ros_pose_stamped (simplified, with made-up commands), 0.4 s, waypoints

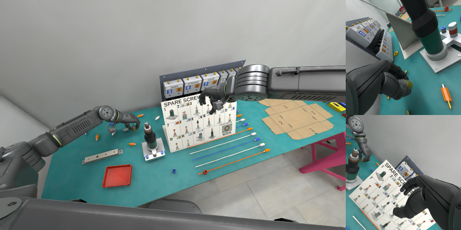R 462 -100 332, 0 0 -100, 86 50 0, 40, tips 12 13 105, 20 66 105, 5 65 105, -8 34 56, -18 33 50. L 505 257 75, 0 -1 -100, -52 85 0, 14, tips 12 -25 104, 20 -52 105, 5 -51 105, -9 -36 47, -18 -35 43. Base. Head 4 52. Camera 129 7 700, 61 5 -79, 8 -100 0
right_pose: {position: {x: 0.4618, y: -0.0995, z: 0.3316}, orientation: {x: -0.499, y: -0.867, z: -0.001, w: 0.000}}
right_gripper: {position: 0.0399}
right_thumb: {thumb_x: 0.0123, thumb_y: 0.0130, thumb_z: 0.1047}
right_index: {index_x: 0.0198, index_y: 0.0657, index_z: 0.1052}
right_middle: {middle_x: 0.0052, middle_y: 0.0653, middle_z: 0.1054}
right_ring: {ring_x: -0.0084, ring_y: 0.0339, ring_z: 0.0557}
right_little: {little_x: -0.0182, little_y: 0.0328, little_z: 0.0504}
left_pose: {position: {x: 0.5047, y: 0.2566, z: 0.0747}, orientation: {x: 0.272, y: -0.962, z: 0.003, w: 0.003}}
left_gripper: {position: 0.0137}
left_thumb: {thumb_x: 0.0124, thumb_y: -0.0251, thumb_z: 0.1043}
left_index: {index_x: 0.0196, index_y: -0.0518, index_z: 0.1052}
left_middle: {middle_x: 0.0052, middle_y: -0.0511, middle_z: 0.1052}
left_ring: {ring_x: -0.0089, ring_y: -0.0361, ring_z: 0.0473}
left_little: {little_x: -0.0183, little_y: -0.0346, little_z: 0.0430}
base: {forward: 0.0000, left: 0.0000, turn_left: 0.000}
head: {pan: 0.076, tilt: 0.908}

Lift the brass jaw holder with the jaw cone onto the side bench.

right_pose: {position: {x: 0.4617, y: -0.0997, z: 0.3315}, orientation: {x: -0.499, y: -0.867, z: 0.000, w: 0.001}}
right_gripper: {position: 0.0398}
right_thumb: {thumb_x: 0.0123, thumb_y: 0.0132, thumb_z: 0.1049}
right_index: {index_x: 0.0198, index_y: 0.0658, index_z: 0.1055}
right_middle: {middle_x: 0.0051, middle_y: 0.0655, middle_z: 0.1054}
right_ring: {ring_x: -0.0084, ring_y: 0.0338, ring_z: 0.0553}
right_little: {little_x: -0.0180, little_y: 0.0329, little_z: 0.0505}
left_pose: {position: {x: 0.5063, y: 0.2592, z: 0.0164}, orientation: {x: 0.264, y: -0.965, z: 0.000, w: -0.001}}
left_gripper: {position: 0.0001}
left_thumb: {thumb_x: 0.0137, thumb_y: -0.0395, thumb_z: 0.1001}
left_index: {index_x: 0.0182, index_y: -0.0444, index_z: 0.1030}
left_middle: {middle_x: 0.0050, middle_y: -0.0439, middle_z: 0.1020}
left_ring: {ring_x: -0.0091, ring_y: -0.0363, ring_z: 0.0472}
left_little: {little_x: -0.0180, little_y: -0.0347, little_z: 0.0430}
base: {forward: 0.0000, left: -0.0001, turn_left: 0.000}
